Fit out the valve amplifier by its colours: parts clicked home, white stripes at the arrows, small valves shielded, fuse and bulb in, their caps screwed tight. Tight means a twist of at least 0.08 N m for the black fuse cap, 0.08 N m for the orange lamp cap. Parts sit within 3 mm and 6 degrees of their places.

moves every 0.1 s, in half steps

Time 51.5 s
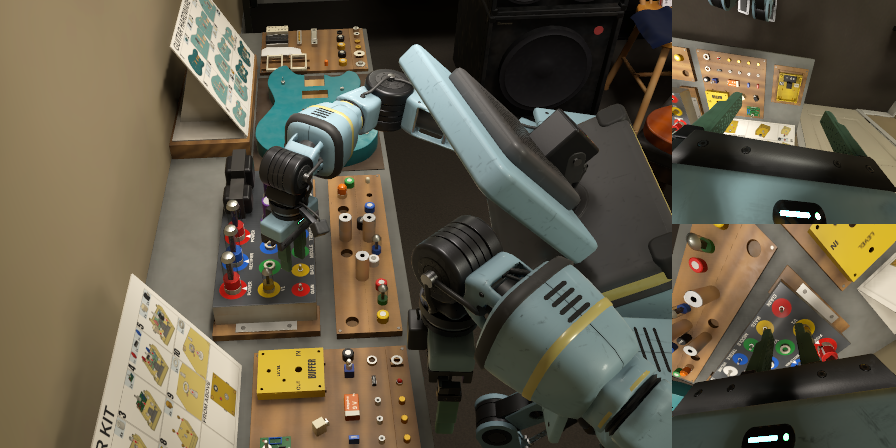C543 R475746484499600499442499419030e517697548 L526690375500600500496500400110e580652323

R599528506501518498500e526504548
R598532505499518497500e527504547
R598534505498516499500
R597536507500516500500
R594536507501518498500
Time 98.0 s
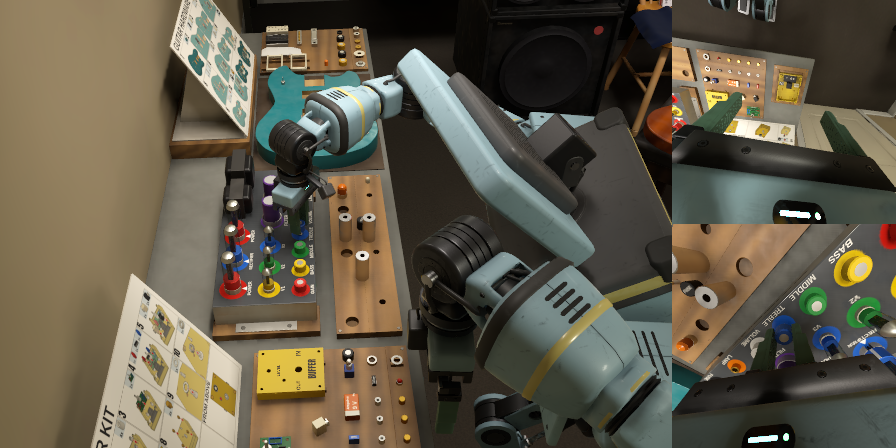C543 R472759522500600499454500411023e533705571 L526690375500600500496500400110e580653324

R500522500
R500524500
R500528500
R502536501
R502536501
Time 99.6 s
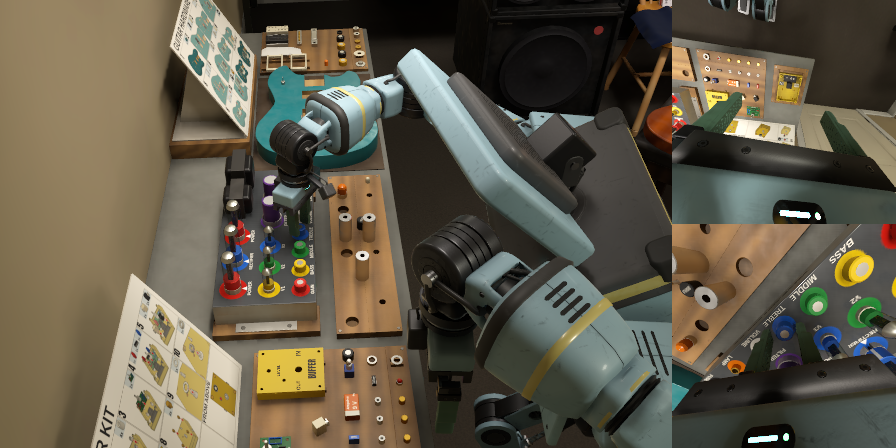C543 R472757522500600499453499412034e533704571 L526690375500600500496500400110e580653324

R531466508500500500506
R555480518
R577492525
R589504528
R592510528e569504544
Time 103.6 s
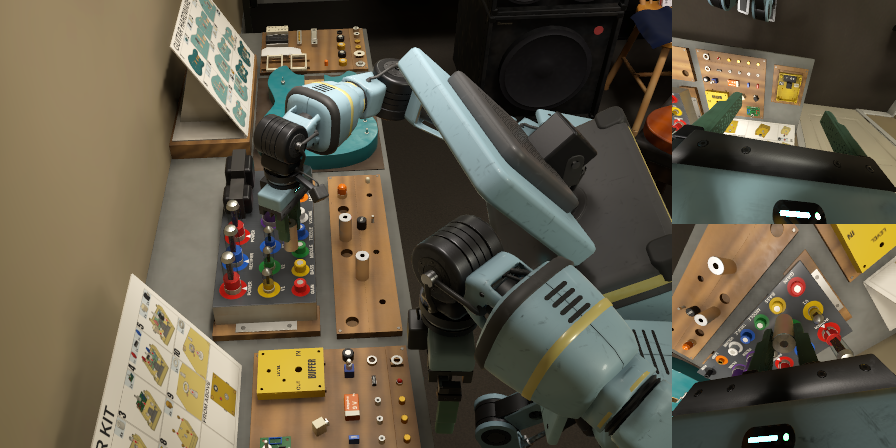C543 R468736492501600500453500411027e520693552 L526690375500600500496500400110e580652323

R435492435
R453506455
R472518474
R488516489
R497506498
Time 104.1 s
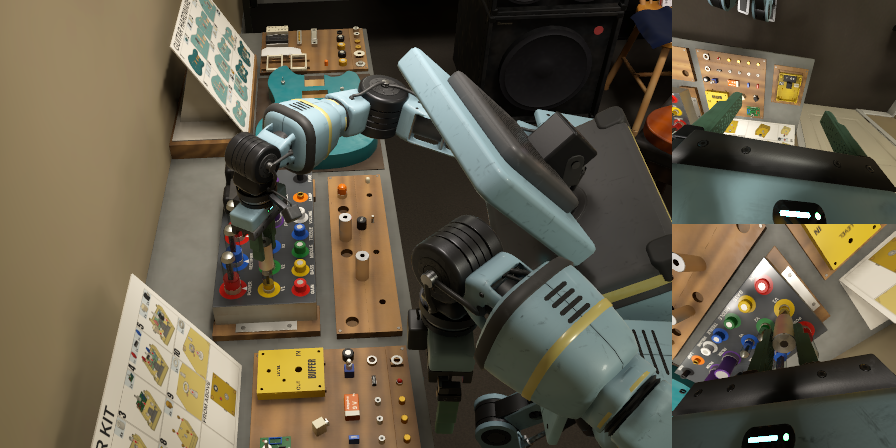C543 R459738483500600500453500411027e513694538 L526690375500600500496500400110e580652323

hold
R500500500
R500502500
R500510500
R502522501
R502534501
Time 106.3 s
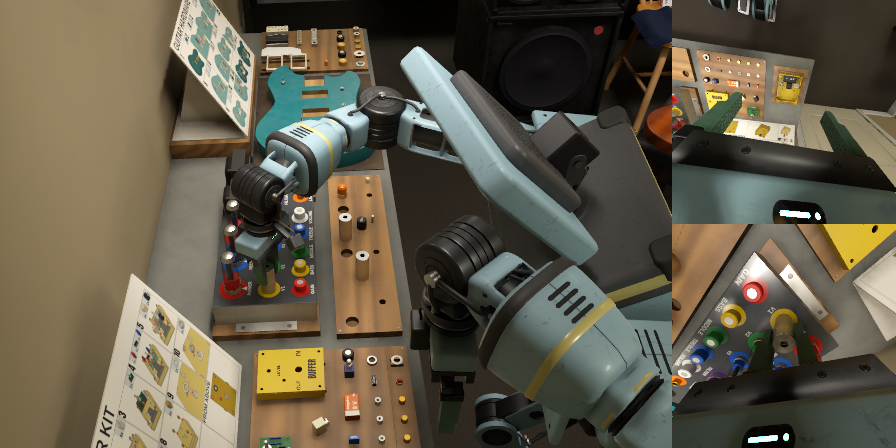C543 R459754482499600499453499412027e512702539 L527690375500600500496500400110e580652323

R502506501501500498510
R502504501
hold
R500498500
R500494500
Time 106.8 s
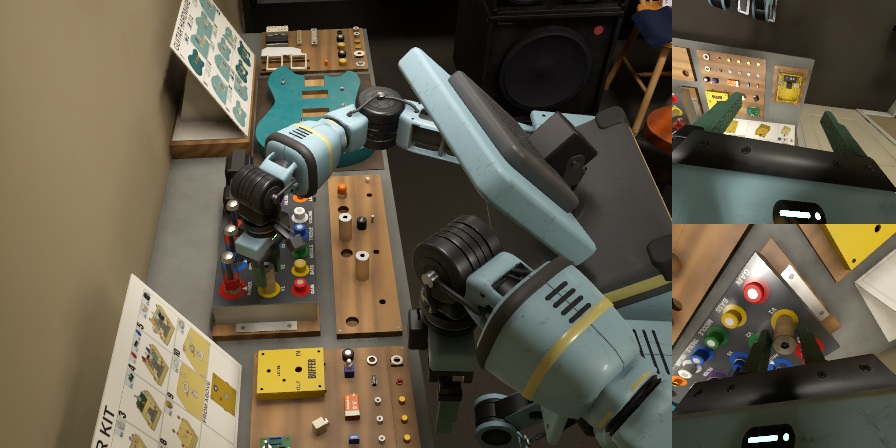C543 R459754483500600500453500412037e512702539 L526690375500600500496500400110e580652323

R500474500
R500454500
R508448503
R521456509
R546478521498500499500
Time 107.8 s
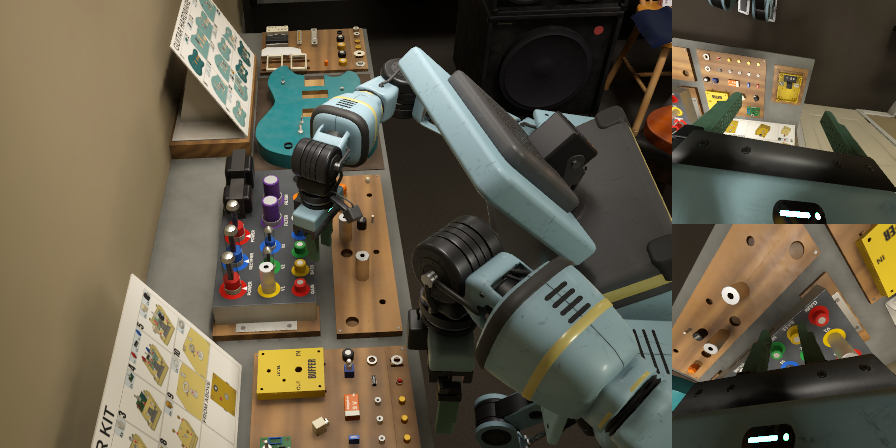C543 R487750496499600499453499412037e525699561 L526690375500600500496500400110e580652323

R589538543
R582534540
R565528532
R546522521
R522512510
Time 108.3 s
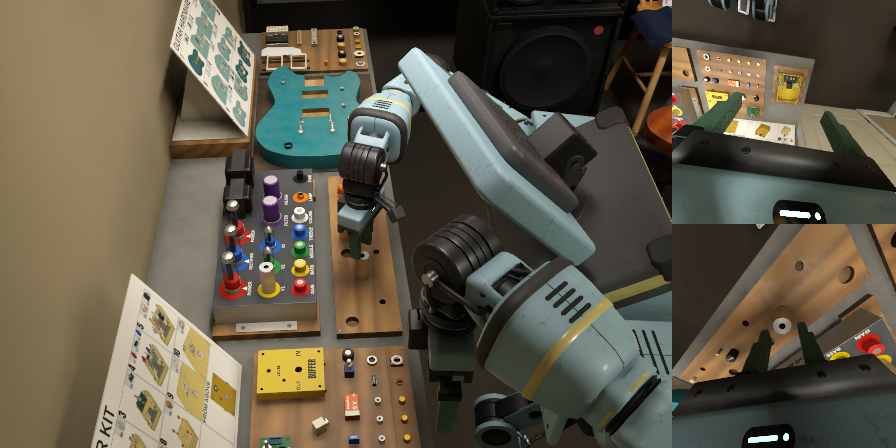C543 R505757504500600500453500412037e537703574 L526690375500600500496500400110e580653323

hold
R500500500
hold
R500504500
R500524500
R500544500
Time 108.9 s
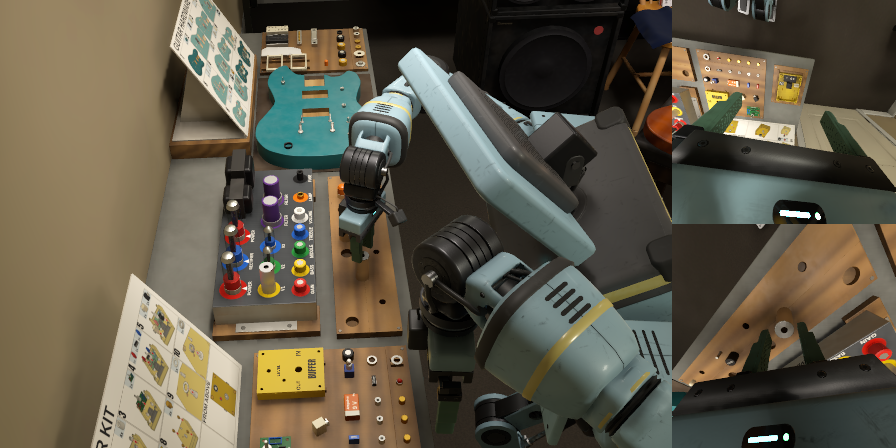C543 R505761504500600500453500412037e538704575 L526690375500600500496500400110e580653323

R500546500
R500540500
R500522500
R501506498
hold
R500500500500500500480
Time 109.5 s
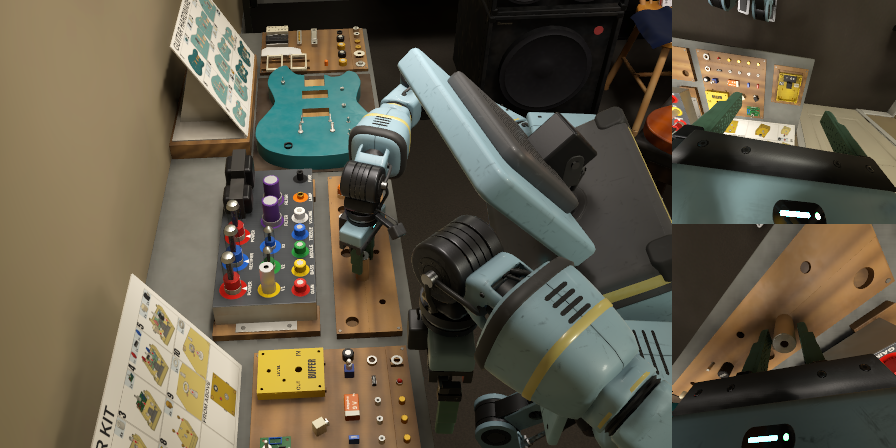C543 R505768504500600500453500412037e537708575 L526690375500600500496500400110e580653323

hold
hold
hold
R500496500
R500478500e502480501
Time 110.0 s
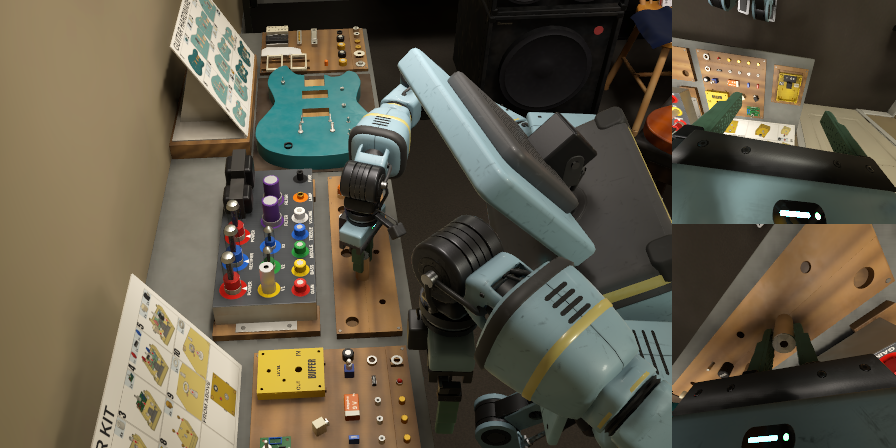C543 R505768504500600500453500412027e537708575 L526690375500600500496500400110e580653323

R498456499e499472497
R488448497
R473448497
R448444494
R427442490
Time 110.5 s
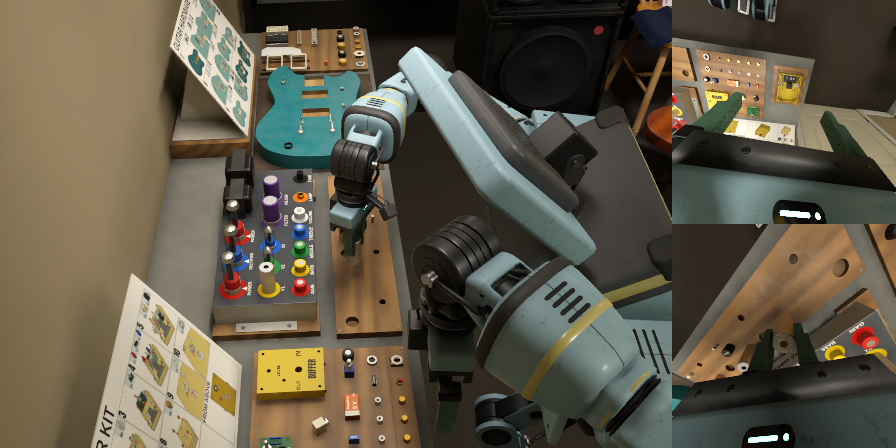C543 R498754504500600500453500412027e535702572 L526690375500600500496500400110e580652323

R412442487
R408444487
R406450486e461472447
R406454486e463472444
R407462488e462478438
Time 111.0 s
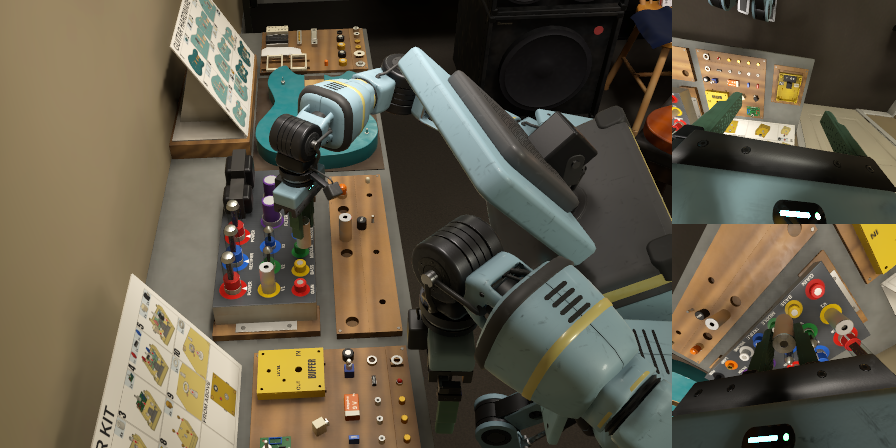C543 R473739500501600499453500412027e523695558 L526690375500600500496500400110e580652323

R413476490
R433496492
R458514494
R479512498
hold
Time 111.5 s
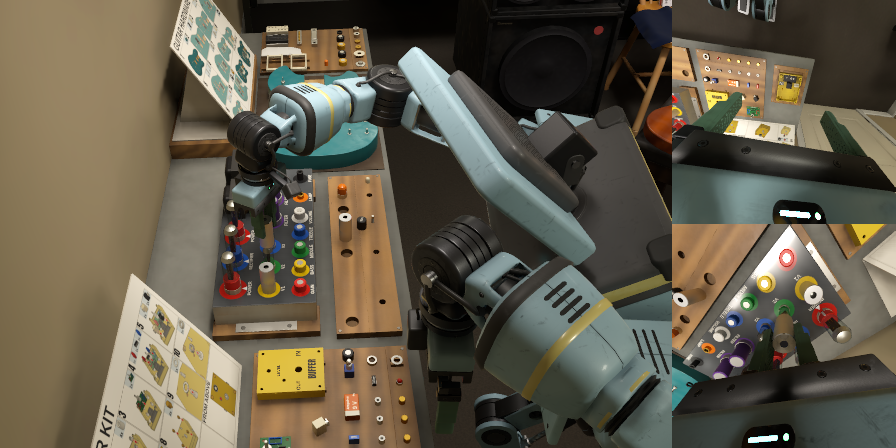C543 R458737497501600499453500412027e517694547 L526690375500600500496500400110e580652323

hold
R500512500
R500526500
R502538501
R502544501
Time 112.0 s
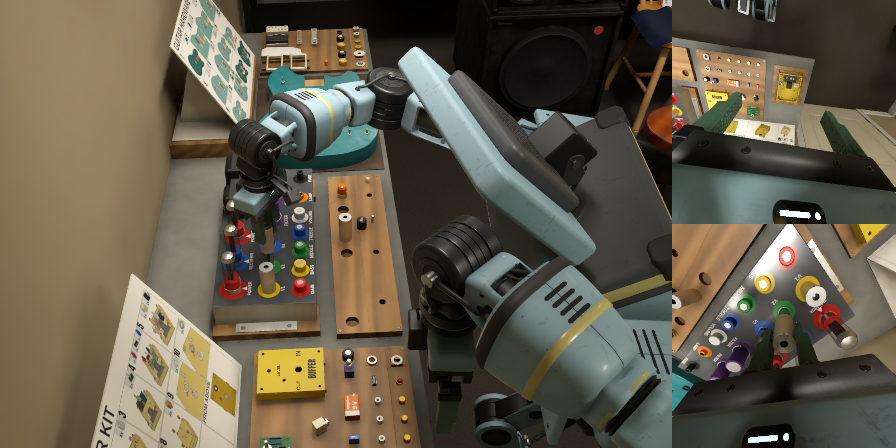C543 R458742498500600500453500411027e517696548 L526690375500600500496500400110e580652323

R500544500
R500542500
R500534500
R500526500
R501514498
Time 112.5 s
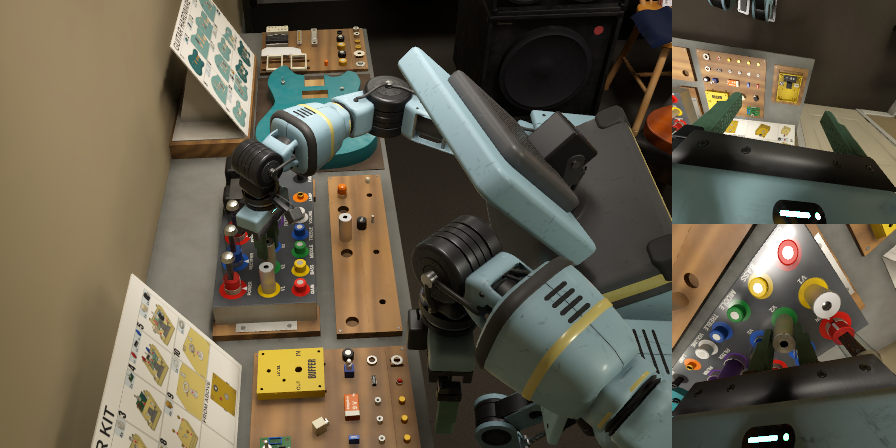C543 R458753498500600499453500412027e517701549 L526690375500600500496500400110e580652323

hold
hold
R500510500
R500520500
R500528500
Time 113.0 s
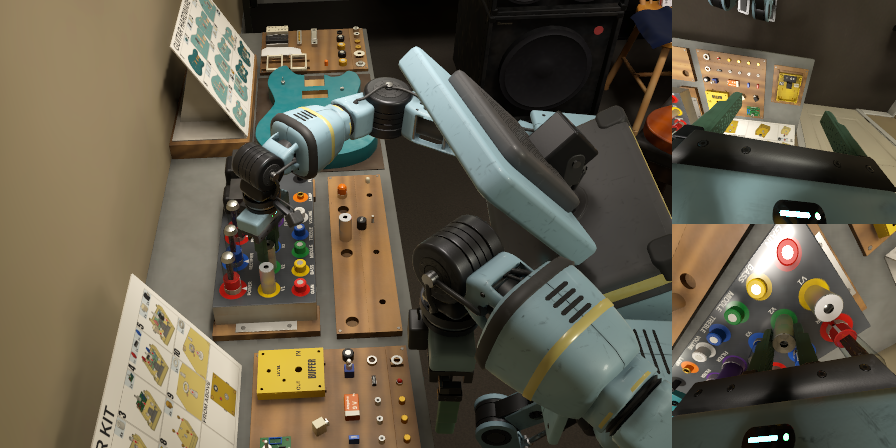C543 R458754497500600499453499412027e517702549 L527690375500600500496500400110e580652323

R500536500
R502536501
R502534501
hold
hold
R502516501
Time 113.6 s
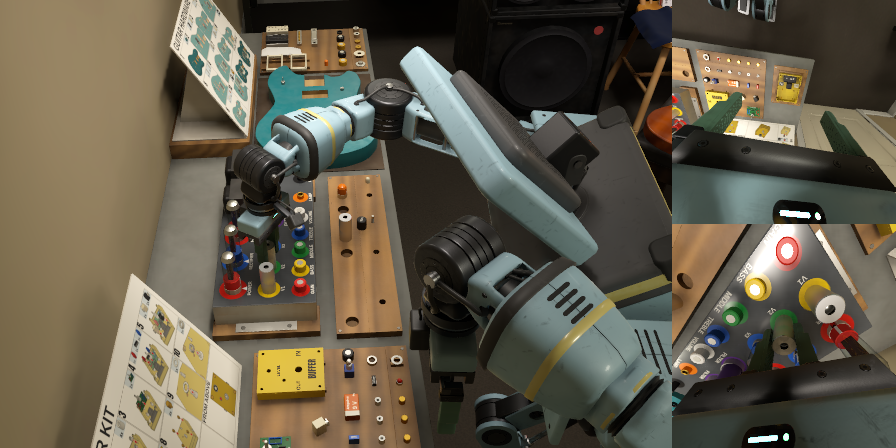C543 R458755497499600499453499412028e516703549 L527690375500600500496500400110e580652323

R502506501499500497510
R502504501
hold
hold
R501494498
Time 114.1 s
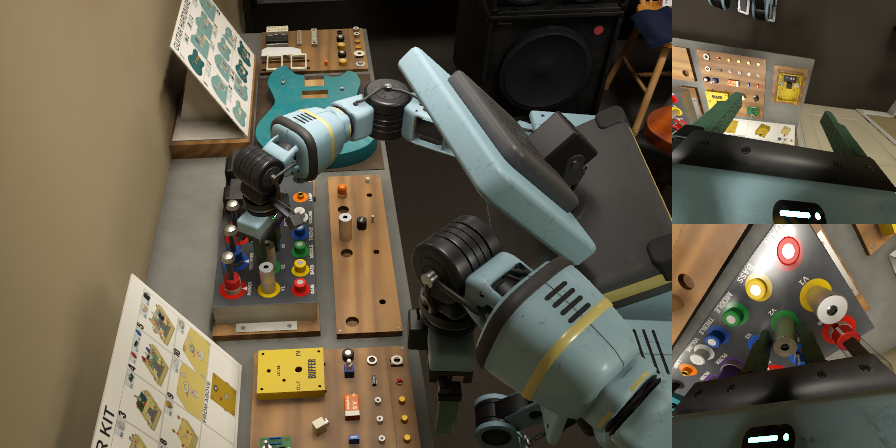C543 R458755498500600499453499412038e517703549 L526690375500600500496500400110e580652323

R498478499
R500460500
R502450501
R507452507
R522466522
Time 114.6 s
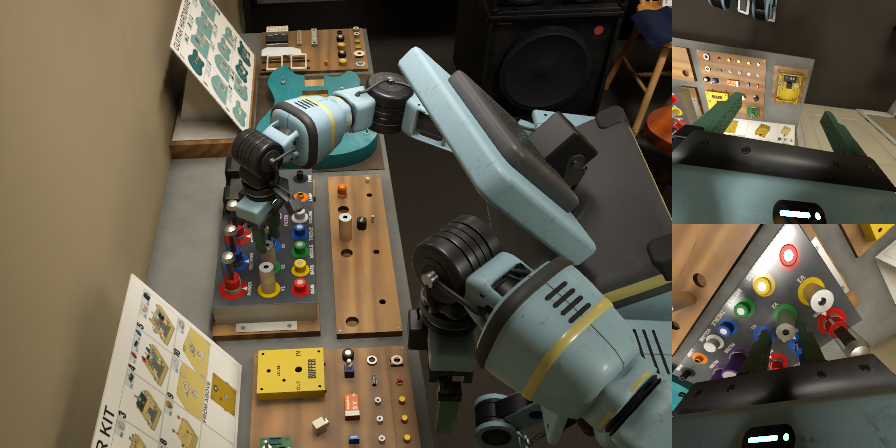C543 R459745498500600499453499412038e517699549 L526690375500600500496500400110e580652323

R539486538e530488549 Le502500501
R556504554
R566516563
R568524564
R568528564
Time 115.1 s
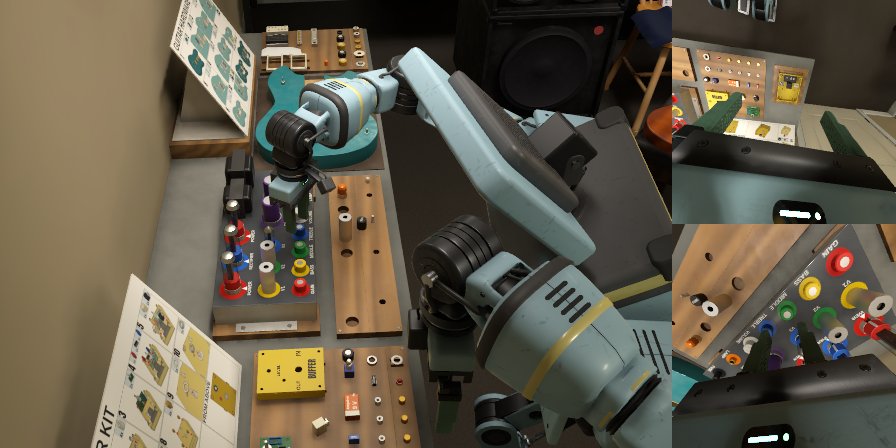C543 R474747513500600500453499412038e530699567 L526690375500600500496500400110e580652324

R566530563
R566534563
R561532560
R556530554
R544524542
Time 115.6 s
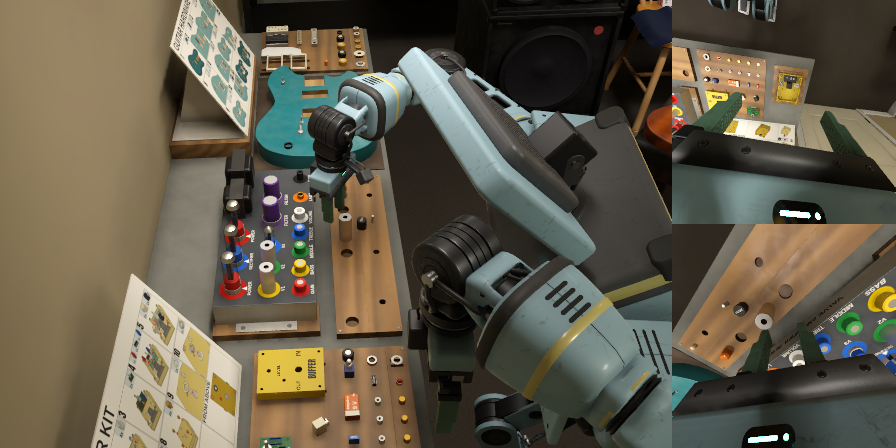C543 R491755530500600500453499412038e549705583 L526690375500600500496500400110e580652324

R532518528
R514508514
hold
hold
hold
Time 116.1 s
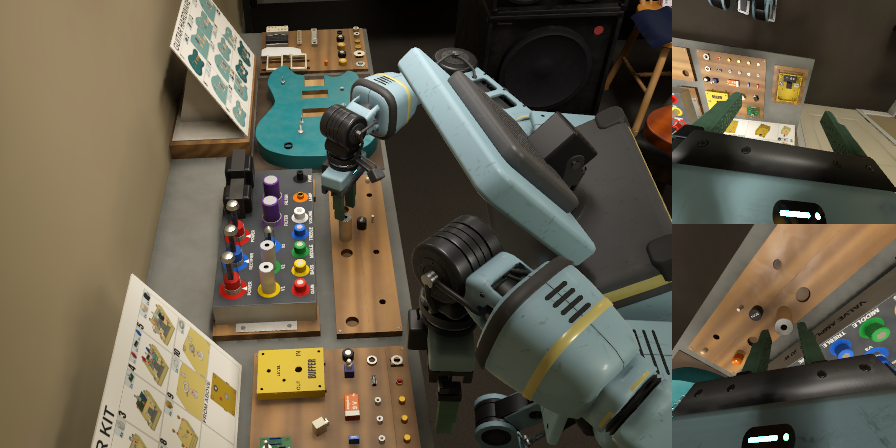C543 R495757534500600500453500412038e554706585 L526690375500600500496500400110e580652324

hold
R500522500e498500499
R500546500e498506499
R500548500
R501538498
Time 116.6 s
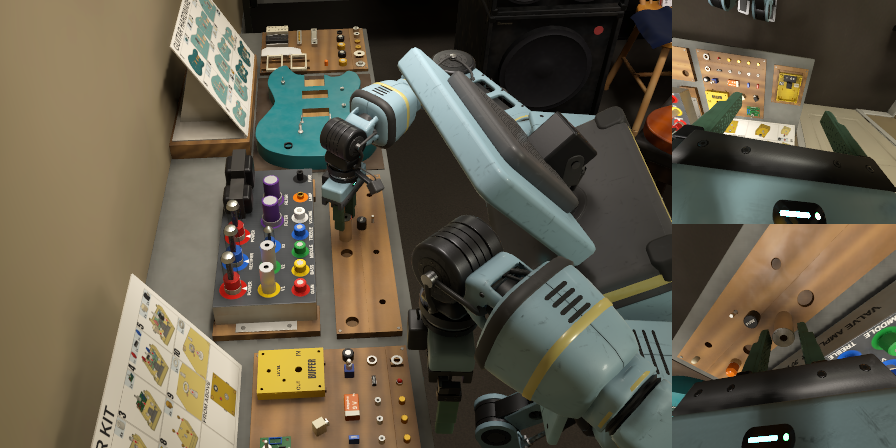C543 R495766534500600500453500412038e553707585 L526690375500600500496500400110e580652324

R503522499
hold
hold
R499500502500500500480
hold
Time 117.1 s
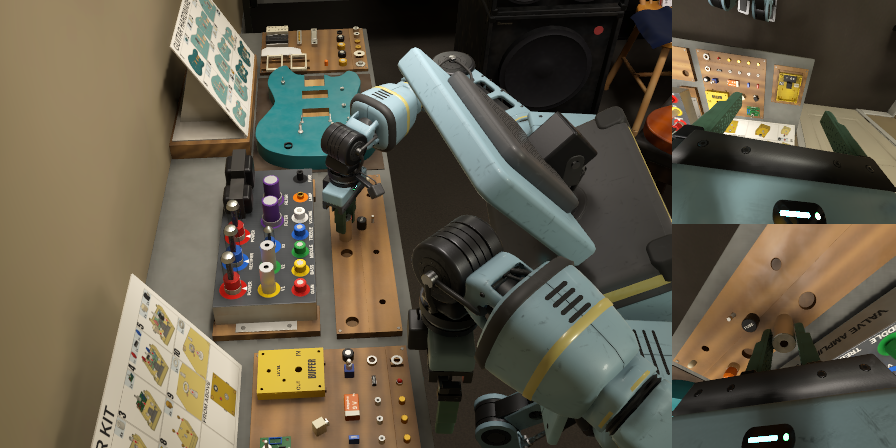C543 R495768534500600500453500412028e554708585 L526690375500600500496500400110e580652324

hold
hold
R500496500
R500478500
R498458499
R490444493
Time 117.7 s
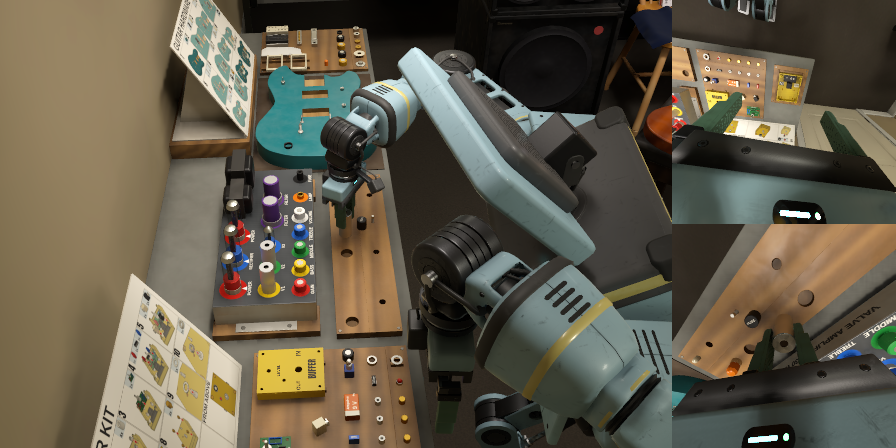C543 R495763534500600500453500412027e554707585 L526690375500600500496500400110e580652324

R477436487
R458436477
R440436467e439470462
R427440461e434466451
R424446459e434472447
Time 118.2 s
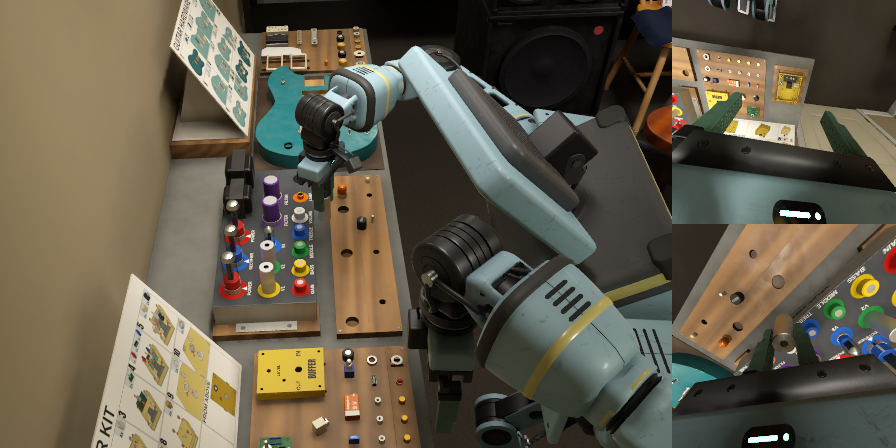C543 R483745527500600500453500412027e541700577 L526690375500600500496500400110e580652323

R421454457e433474438 Le500500500
R419460456
R422468458
R429480462
R447500472
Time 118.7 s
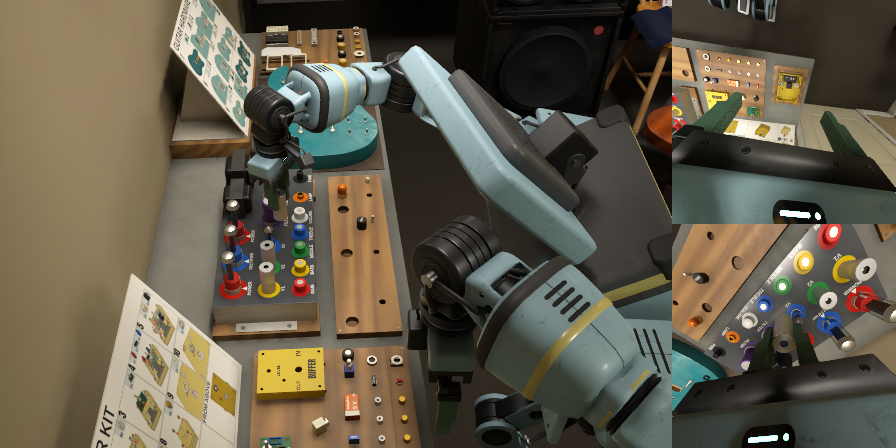C543 R461735515501600499453500412027e524694559 L526690375500600500496500400110e580652323

R466514482
R484514494
hold
hold
hold
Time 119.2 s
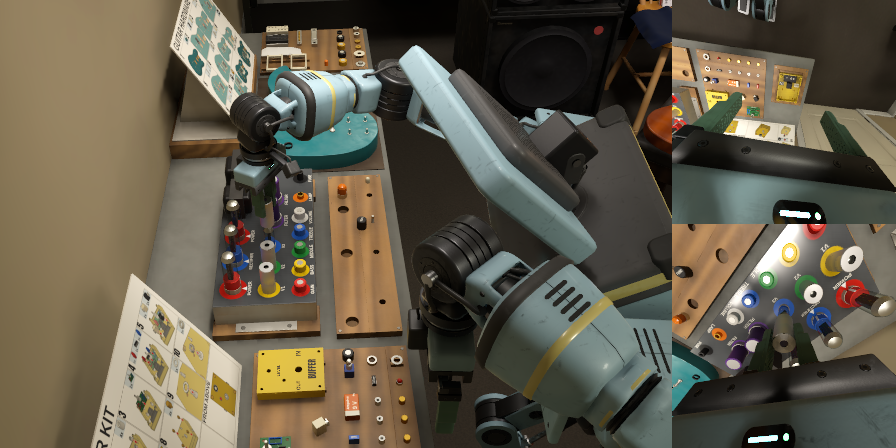C543 R457738513500600499453500412027e521695555 L526690375500600500496500400110e580652323

R503510499
R503522499
R500534500
R500544500
R500546500
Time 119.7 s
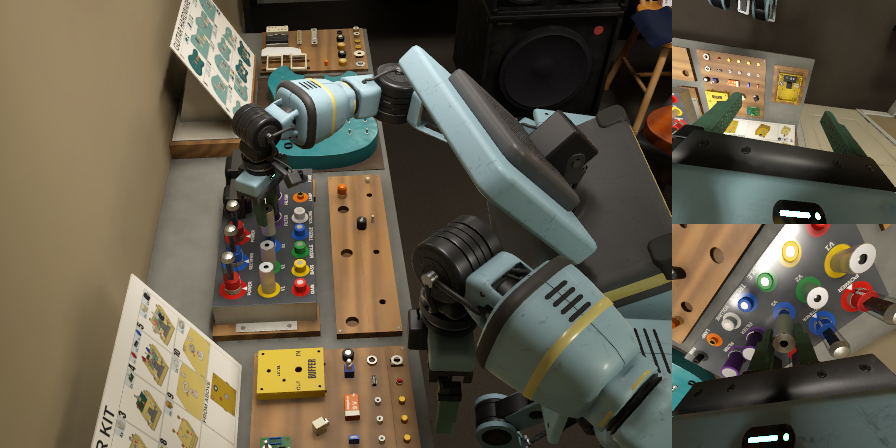C543 R457745512500600499453500412027e521699556 L526690375500600500496500400110e580652323

R500542500
R500534500
R500526500
R500514500
hold
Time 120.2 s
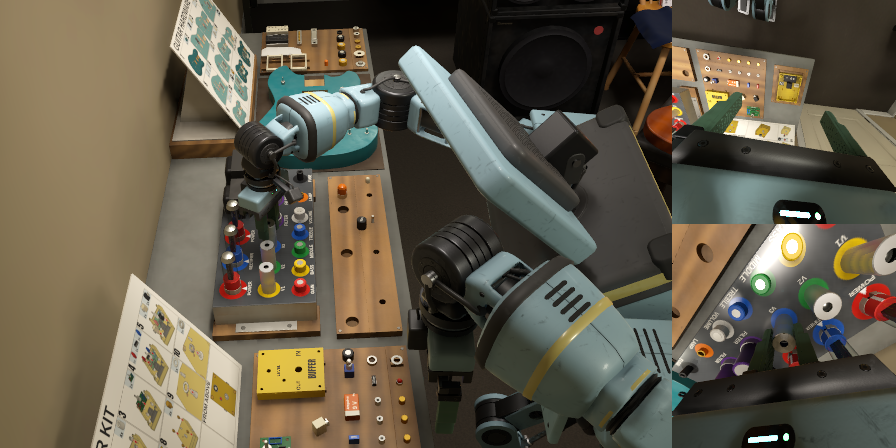C543 R457753512500600499453499412027e521703556 L526690375500600500496500400110e580652323

hold
R500510500
R500522500
R500526500
R502534501
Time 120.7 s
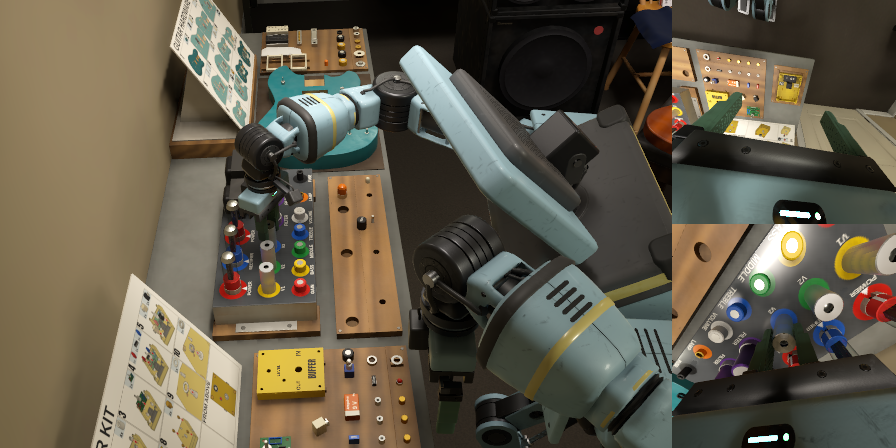C543 R457754512500600499453499412027e521703556 L527690375500600500496500400110e580652323

R502536501
hold
hold
R502520501e502500504
R502506501500500500510
R502504501
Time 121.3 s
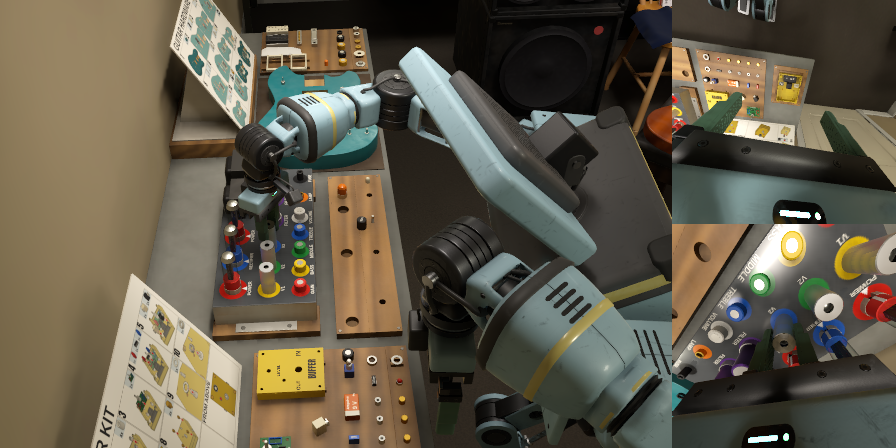C543 R457754512500600499453499412033e521702557 L526690375500600500496500400110e580652324

R500504500
R500498500
R500494500
R500478500
R500458500
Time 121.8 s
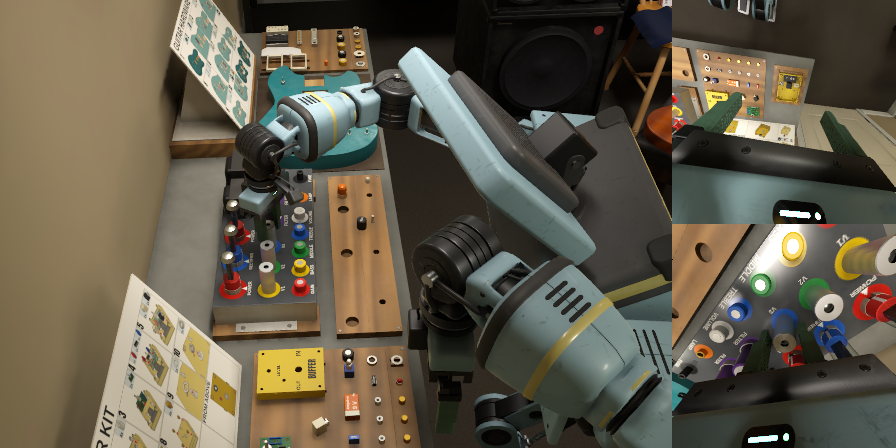C543 R457752513500600499453499412037e521702557 L526690375500600500496500400110e580652324

R505450503500492500500
R514454507500484500500
R534472520498480499500
R553494535500476500500
R570514547500474500500
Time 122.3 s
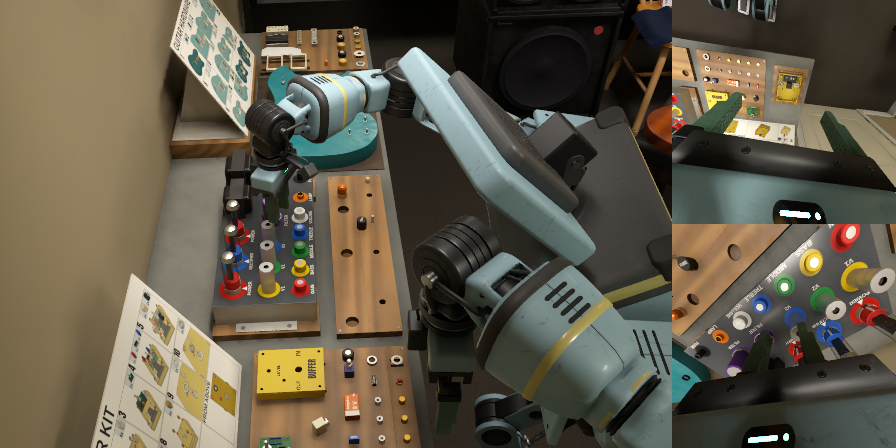C543 R464743517500600499467499406037e527698563 L526690375500600500496500400110e580652324

R579524550501472498485
R581532552501472498500
R580536549499474497500e572512562
R580538549499474497500
R579540550500474500500
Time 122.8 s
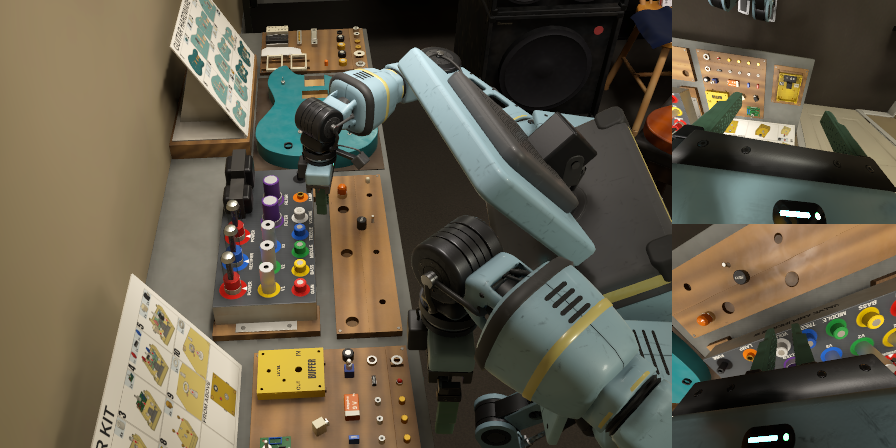C543 R486752531500600500492500400022e546703581 L526690375500600500496500400110e580652324

R578542549500474500500
R576544548499474497500
R571544545499474497500
R564544540501474498500
R549536530500474500500
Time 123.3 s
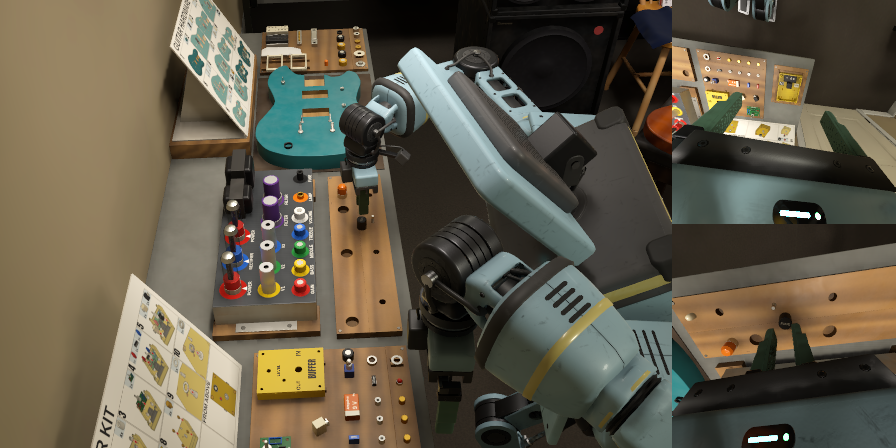C543 R506764544500600500518500402022e568709591 L526690375500600500496500400110e580652324

R530528520500474500500
R513516509500484500500
R503504502
hold
R500500500
R500502500
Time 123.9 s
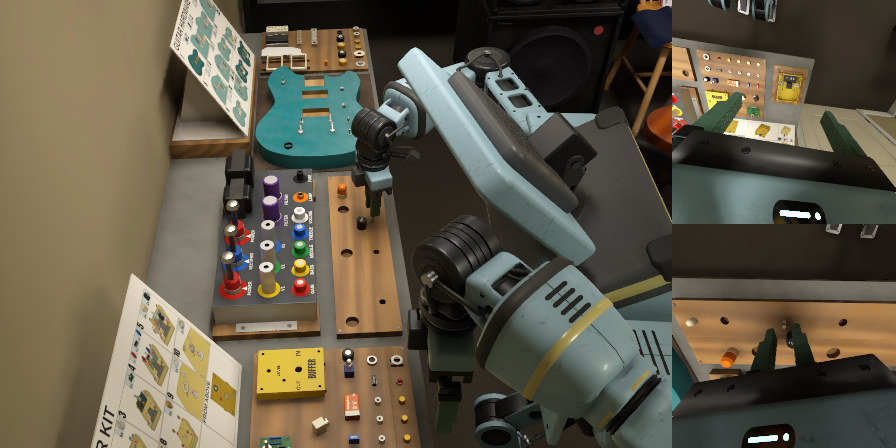C543 R511768547500600500529500404022e574710592 L526690375500600500496500400110e580652324

R500514500
R500526500
R502528501
R502522501
R501512498
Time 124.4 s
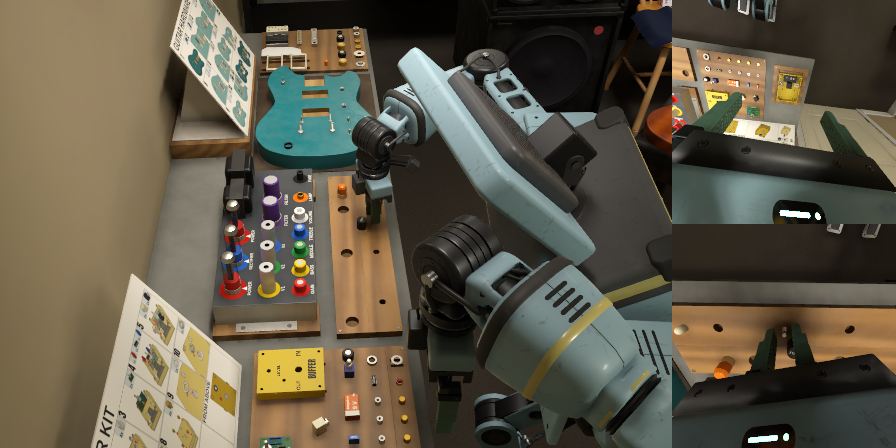C543 R511774547500600500529500404022e573711592 L526690375500600500496500400110e580652324

hold
R500500500
R500500500500500500484
hold
hold
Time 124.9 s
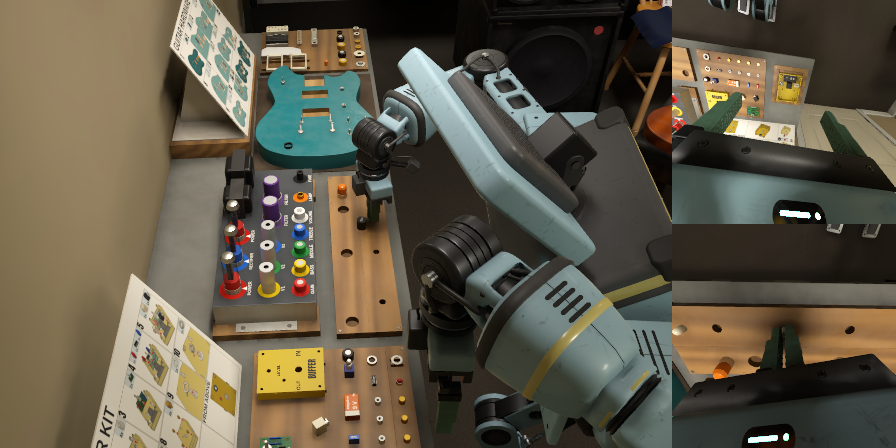C543 R511774547500600500529500404006e573711592 L526690375500600500496500400110e580652324

hold
R500496500
R500478500
R497458501500502500500
R488450507500512500500
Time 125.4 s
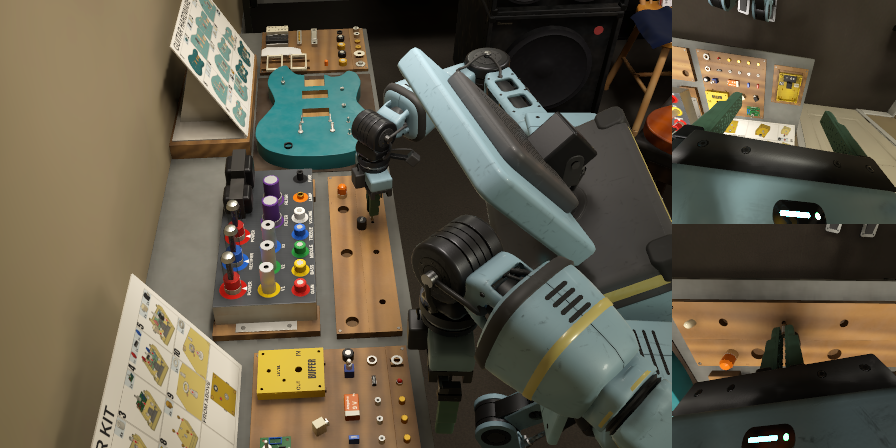C543 R510768547500600500528500404006e574710592 L526690375500600500496500400110e580652324

R477452513501522498500
R460456521500530500500
R448460528500532500500e468484493
R440464532500534500500
R437468533500534500500
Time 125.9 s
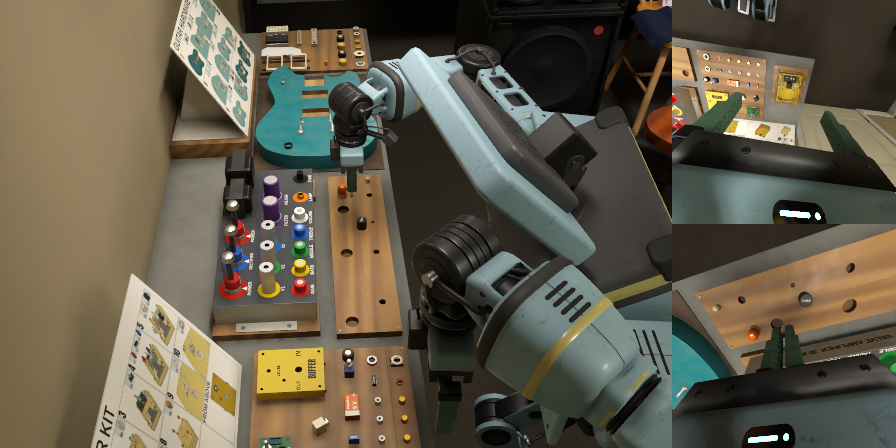C543 R497756554500600499498499400006e567707590 L526690375500600500496500400110e580652324

R436472534500532500500
R436472534502532501500
R436474534502532501500
R436478534502532501500
R435482536502534501500
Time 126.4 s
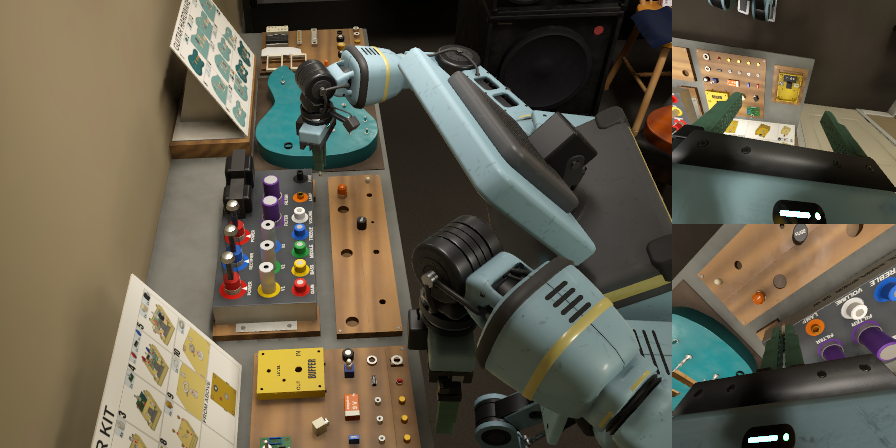C543 R480749563501600499467499406006e555705586 L526690375500600500496500400110e580652324

R436488534502534501500e452486475
R448502528502532501500
R465512520502530501500
R482510512502518501500
R495504504
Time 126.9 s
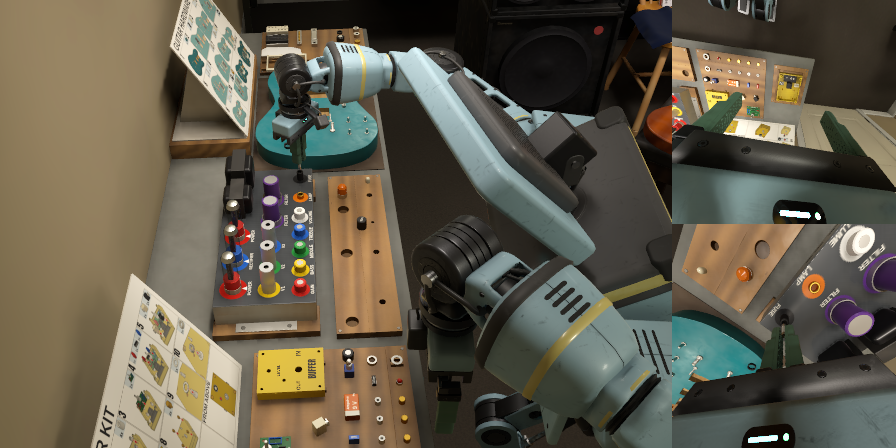C543 R469750569500600500446500416006e545703581 L526690375500600500496500400110e580652324

hold
hold
R500506500497500501500
R499512497496500502500
R500520500
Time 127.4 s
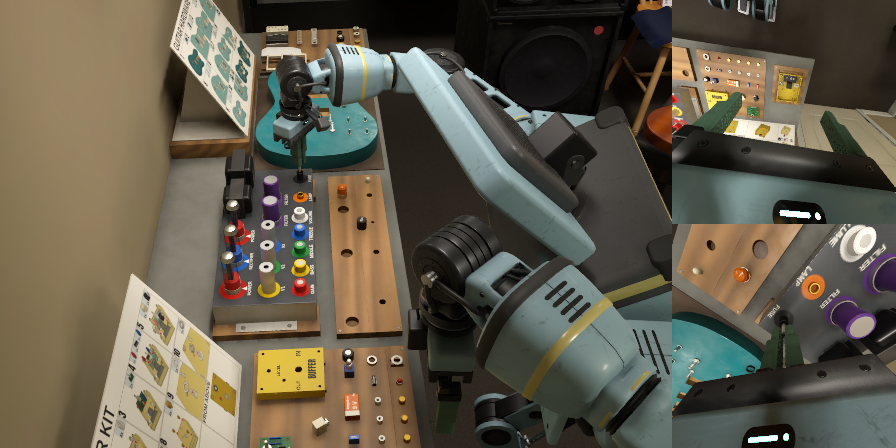C543 R469752569499600498446498416006e546704581 L526690375500600500496500400110e580652324

R500524500
R500526500
R500524500
R500516500
hold
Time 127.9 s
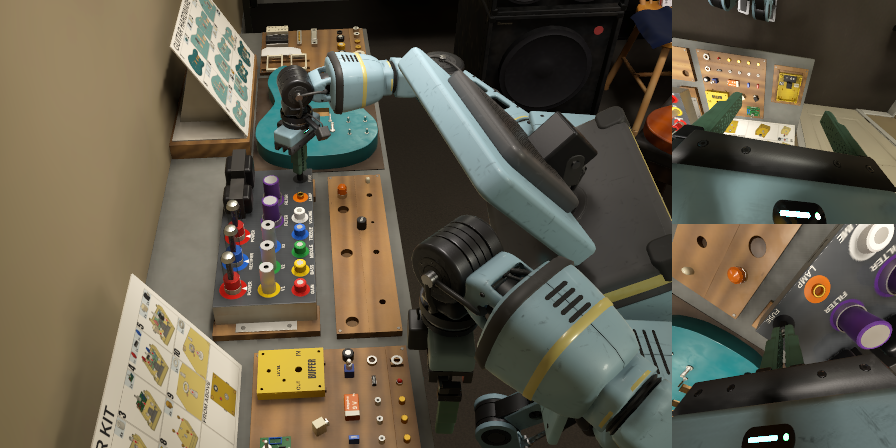C543 R469757569499600498446498416006e546706581 L526690375500600500496500400110e580652324

hold
hold
R500502500498500499512
hold
R500502500500500500500
hold
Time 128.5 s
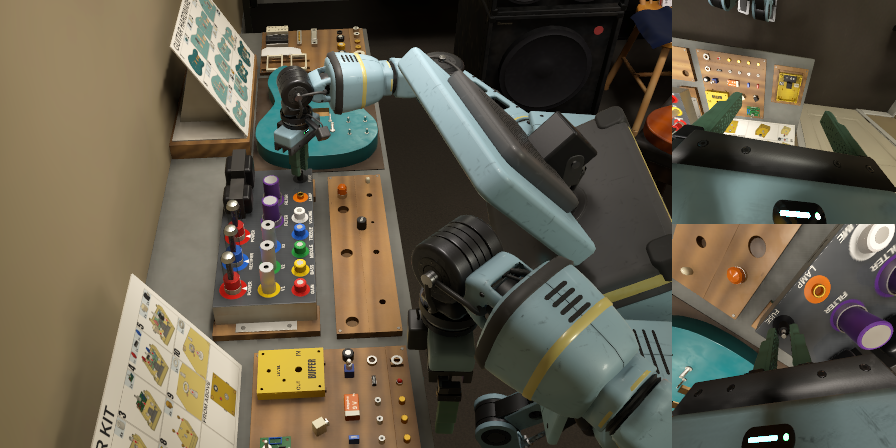C543 R469757569499600498446498416018e546706581 L526690375500600500496500400110e580652324

R502490501
R502470501500502500500
R514464504500502500505
R536478512500504500500
R559500520500504500500
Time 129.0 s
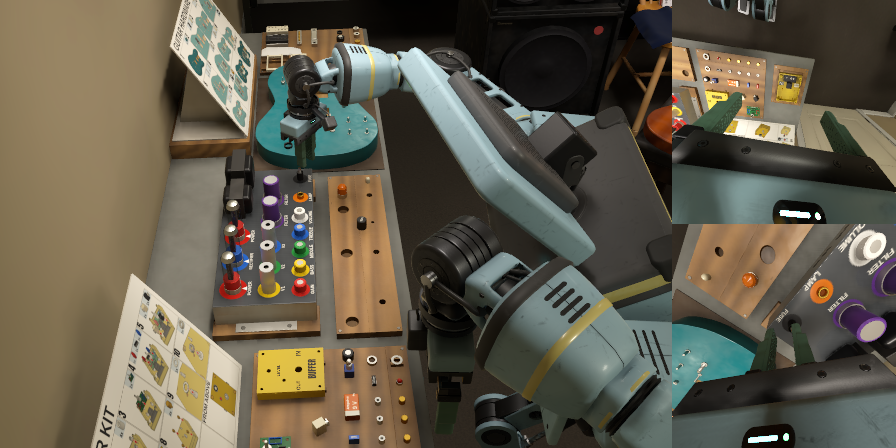C543 R475752571499600498444498417023e550705583 L526690375500600500496500400110e580652324

R578522528501504498500
R589540533501504498500
R592548532501504498500
R588548530501504498500
R582548528500504500500
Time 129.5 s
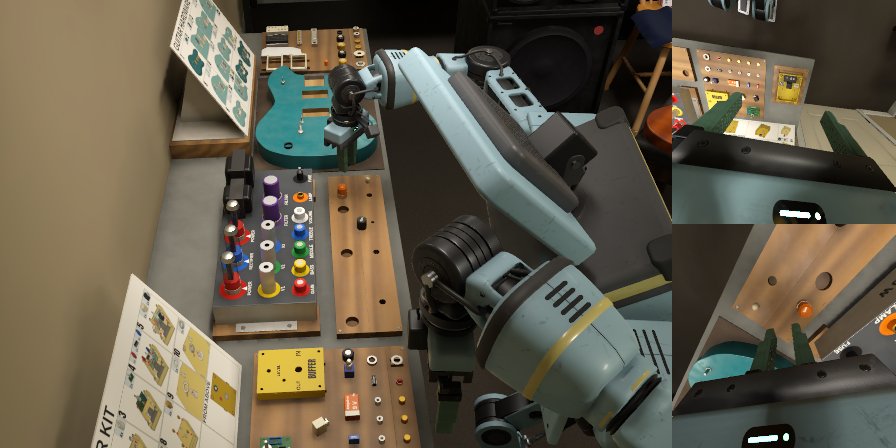C543 R499763579499600500441500420023e573709592 L526690375500600500496500400110e580652324

R571542523498504499500
R551532517499504497500
R529520510
R511508505500502500500
hold
